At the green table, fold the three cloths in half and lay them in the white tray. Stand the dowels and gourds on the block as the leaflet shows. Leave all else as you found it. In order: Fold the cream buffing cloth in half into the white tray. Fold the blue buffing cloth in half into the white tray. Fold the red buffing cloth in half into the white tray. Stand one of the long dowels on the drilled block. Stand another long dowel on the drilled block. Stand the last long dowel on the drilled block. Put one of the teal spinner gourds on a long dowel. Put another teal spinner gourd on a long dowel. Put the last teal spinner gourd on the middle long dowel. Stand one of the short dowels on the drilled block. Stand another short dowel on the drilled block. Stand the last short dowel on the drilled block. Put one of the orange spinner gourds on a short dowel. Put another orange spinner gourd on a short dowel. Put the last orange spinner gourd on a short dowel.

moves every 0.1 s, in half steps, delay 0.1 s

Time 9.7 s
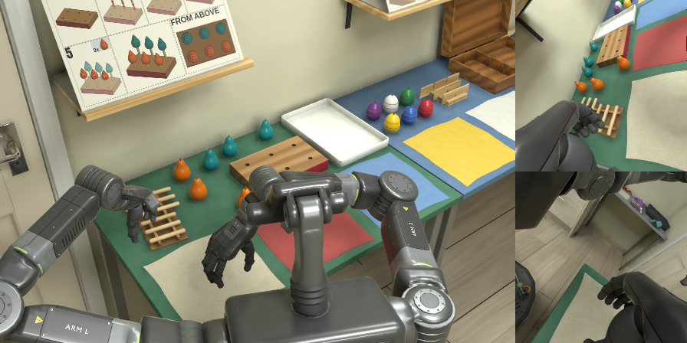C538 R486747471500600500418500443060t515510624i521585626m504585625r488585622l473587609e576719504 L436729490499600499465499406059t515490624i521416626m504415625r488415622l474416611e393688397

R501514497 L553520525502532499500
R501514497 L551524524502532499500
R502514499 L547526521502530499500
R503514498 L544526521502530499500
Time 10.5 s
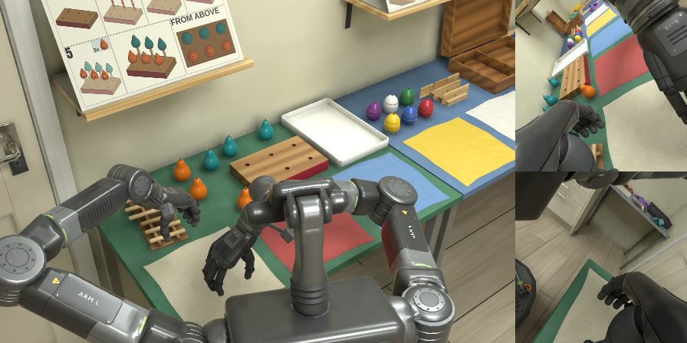C538 R485754471500600500418500443060t515509624i521585626m504585625r488585622l473587609e577723504 L455741500500600500428500431060t515491624i521416626m504416625r488415622l473416611e397684417

R502514499 L532538516500526500500
R502514499 L527550515500518500500
R503514498 L521564513
R503510498 L517558509502502499500
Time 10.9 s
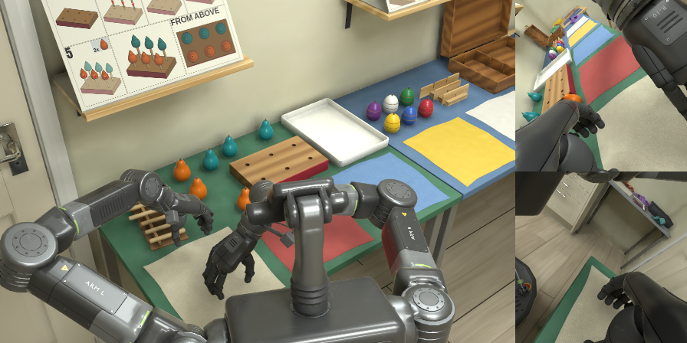C538 R485757471500600500418500443060t515509624i521585626m504585625r488585622l473587609e577725504 L460750504499600500418499443060t515491624i521416626m504416625r488415622l473416611e398686427

R501506497 L512544505
R501502497 L507522500
hold
hold
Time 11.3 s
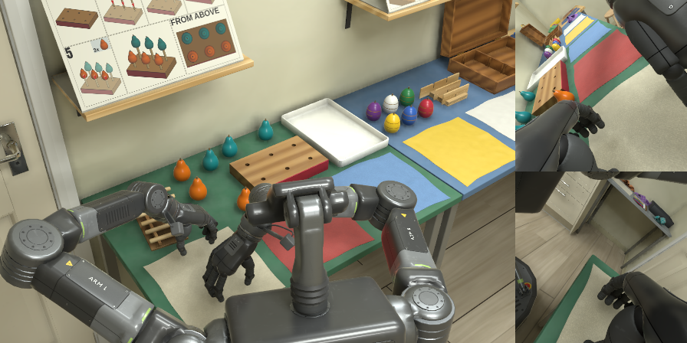C538 R485759471500600500418500443060t515509624i521585626m504585625r488585622l473587609e577726504 L462758505500600500418500443060t515491624i521416626m504416625r488415622l473416611e399689431

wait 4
R502498499 L502496496
hold
hold
L502496499
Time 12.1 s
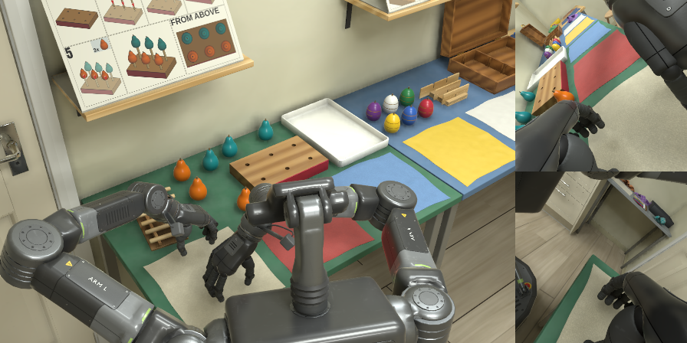C538 R485759471500600500418500443060t515509624i521585626m504584625r488585622l473587609e577726504 L462758505500600500418500443060t515491624i521416626m504416625r488415622l473416611e399688431

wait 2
R502500499 L502500499
R502504499 L502504499
R501508497 L500510500
R499512498501502502500 L500512500
R499514498 L499512498
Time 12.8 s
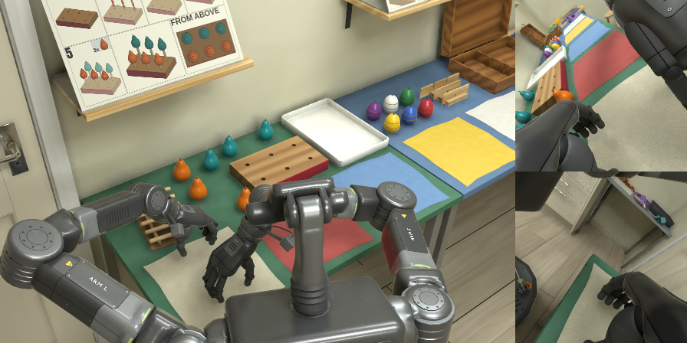C538 R485760471500600500418500443060t515509624i521585626m504584625r488585622l473587609e577727504 L462759505500600500418500443060t515491624i521416626m504416625r488415622l473416611e399689432

R500512500 L499512498
R502512499 L500512500
R502512499 L500514500
R502514499 L502514499
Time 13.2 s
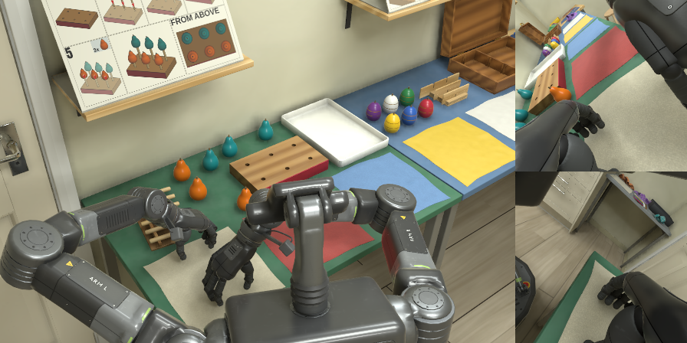C538 R485763471500600500417500444060t515509624i521585626m504584625r488585622l473587609e578729503 L462762505500600500418500443060t515491624i521416626m504416625r488415622l473416611e399690432

R501514497 L502514499
R501510497 L502510499
R502506499 L501506497
hold
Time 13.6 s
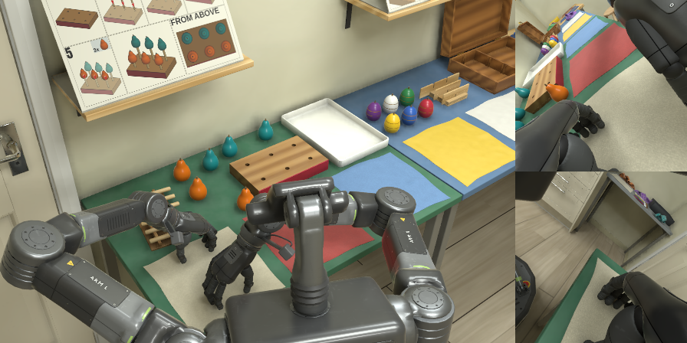C538 R485765471499600500417500444060t515509624i521584626m504584625r488585622l473587609e578731503 L461766505500600500418500443060t515491624i521416626m504416625r488415622l473416611e399691433

hold
R502504499498500501500t500502500i500499500m500499500r500498500l500499500 Lt500498500i500501500m500502500r500502500l499495499
Rt500505500i500496500m500495500r500495500l500496500 L502502499499500498500t500495500i500505500m500505500r500505500l499498499
Ll499499499
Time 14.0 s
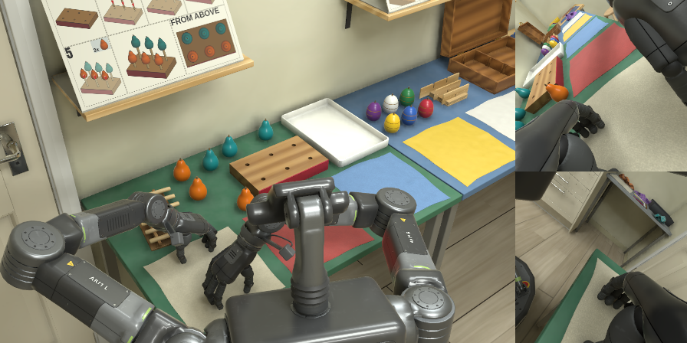C538 R485765471499600500417499444060t515509624i521584626m504584625r488584622l473586609e578731503 L461766505500600501418501443060t515491624i521416626m504416625r488416622l473414610e398691433

Ri500495500m500495500r500495500l500496500 L501502497i500505500m500505500r500505500l500500499
Ri500495500m500495500r500495500l500496500 Li500505500m500505500r500505500
Rr500495500 Lt500495500i500505500m500505500r500505500l499497498
Rt500501500i500495500m500495500r500495500l500496500 Lt500499500i500505500m500505500r500505500l499493498
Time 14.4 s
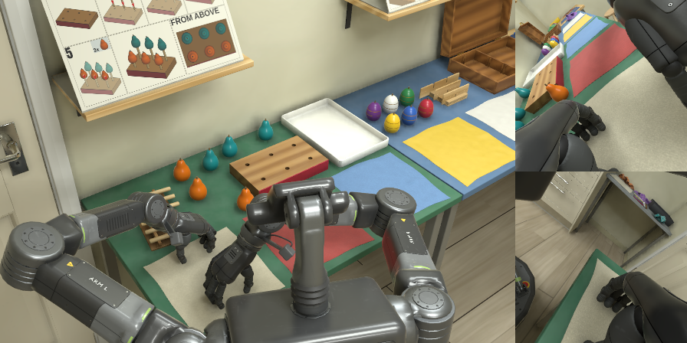C538 R485765471499600500417499444056t515509624i521580626m504579625r488578622l473581609e578731503 L461766505501600500418501443055t515490624i521421626m504420625r488422622l474418611e398692433

Ri500495500m500495500r500495500l500496500 Li500506500m500505500r500505500l499492498
Ri500495500m500495500r500495500 Li500506500m500505500r500505500
R504504500i500494500m500495500r500495500l500496500 Li500506500m500505500r500505500
Ri500494499m500495500r500495500l500496500 Lt500499500i500507500m500506500r500505500
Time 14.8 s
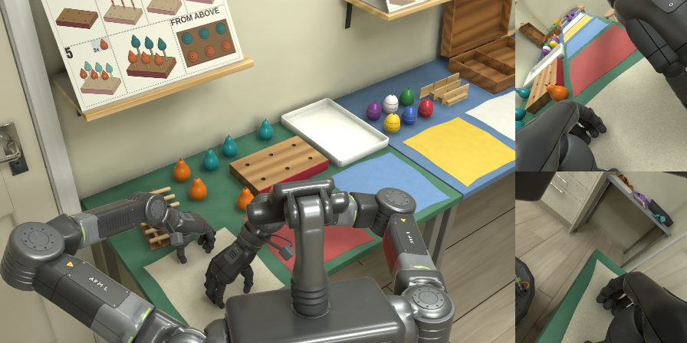C538 R484765471499600500417499444054t515508624i521578626m504575625r488571622l473576609e578731503 L462765505501600501418501443051t515491624i521425626m504424626r488428622l473411609e398692433

Ri500493499m500494500r500495500 Li500507499m500506500r500505500
Ri500493499r500495500l500496500 Li500503499m500506500r500505500
Rm500499499r500495500l500496500 Lm500506500r500505500
Ri500496500r500495500l500495500 Lm500506500r500505500
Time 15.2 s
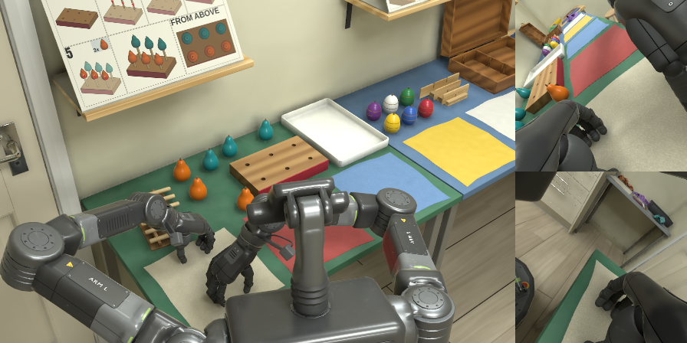C538 R484765471498600500417498444049t515508624i521570625m504574626r488565622l472572609e578731503 L462765505501600501418501443046t515490624i521428625m504430626r488434622l473410609e398692433

Ri500497500r500495500l500495500 Lt500498500m500501499r499500500
Ri500497500r500495500l500495500 Lt501482499i500508499m500505498r500499500
Ri500496500r500495500l500494500 Lt502468493i500516496m500509496l500501500
R502504499r500495500l500494500 Lt504457488i499521494m500511496l500502501
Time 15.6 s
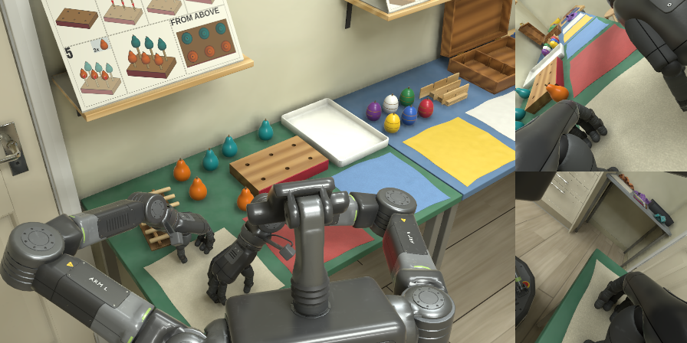C538 R485766471499600500417499444046t515509624i521567625m504573625r488559622l472565610e578731503 L461766505501600500418501443039t515487624i521432625m504433625r487436622l472410609e398692433

Ri500496500r500495500l500494500 Lt504463487i499518494m501512497r500504500
Ri500495500r500495500l500494500 Lt502480492i499513496m501510498r500507500l500502501
Rr500494500l500494500 Li500513496m500509499r500508500l500501500
Rt500506500i500499499r500502500l500499500 Lt502483493i500515496m500508499r500507500
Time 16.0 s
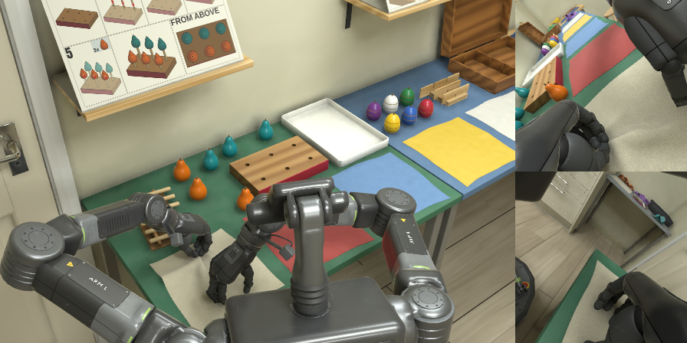C538 R484765471499600500417499444046t515509624i521565626m504573625r488553622l472558610e578731503 L461766505501600500418501443000t517458619i520444622m505446622r488440622l472412610e398692433

Rt501521498i500491497m500496499r500511500l500509500 Lt502481491i500517494m500508498r500507500l500499500
Rt502536493i499484494m500492498 Lt502480490i499517494m501508498r500506500
Rt504545487i499480493m500489497l500507500 Lt502478489i498518493m500508498r500506500
Rt504539487i499484494m500490498r500499500l501499499 Lt501477488i496519492m500507498
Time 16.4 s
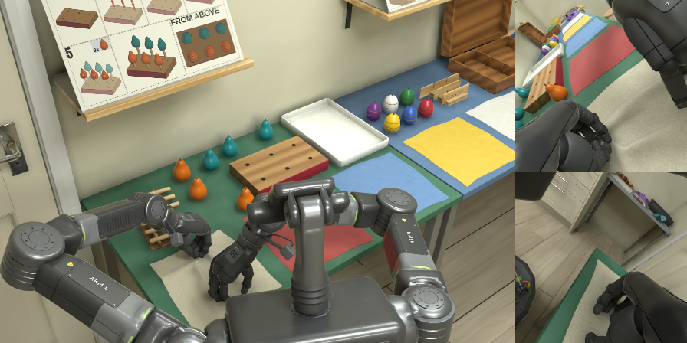C538 R485766471499600500417499444017t515529622i520554622m504568623r488562622l472565610e578731503 L462766505501600500418501443000t519459620i524446624m505452622r488449622l472413610e398692433

Rt502520491i500488496m500490498r500494500l501493500 Lt501475488i497519492r500503500
Rt499486506i501509504m500504503r500497500l500497500 Li500520491m501507497r500502500
Rt499490506i500504503m500501503r500494500l500495500 Lt502476488i500521491m501508497
Rt499492506i498503503m500501503r500494500l500494500 Lt502476487
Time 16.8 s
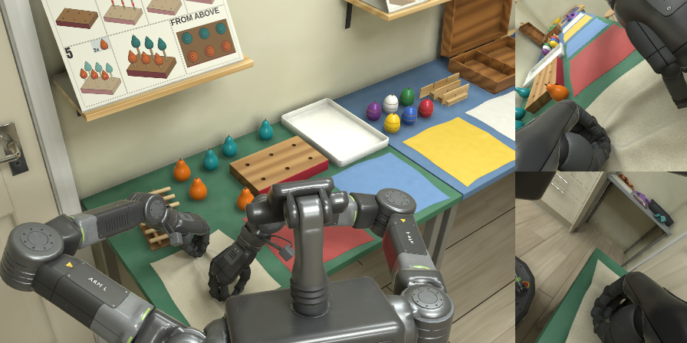C538 R485766471499600500417499444002t516539620i522551623m504561623r488558622l472561610e578731503 L461766505501600500418501443000t518457620i520448625m503453623r488452622l472413610e398692433

Rt500499503 Lt502475487i498521491m502509497
Rt500501502i500499502m500497501r500494499l500494500 Lt502473486i499522490m502509497
R502498499t500503501i500497501m500496501r500494499l500494500 L502498499m502509496
Rt500504500i500496500m500495500l500495500 Lm501510495
